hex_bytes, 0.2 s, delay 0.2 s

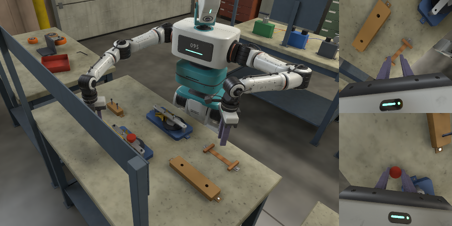R -339 838 961, 0 100 0, 98 0 22, 40. L 248 734 783, 0 100 0, -4 0 100, 32. Base. Camera 862, 2 61 79, 100 -3 0

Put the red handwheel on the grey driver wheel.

8179C376880A7FF6ACFD8800800800800800800C0E800800800
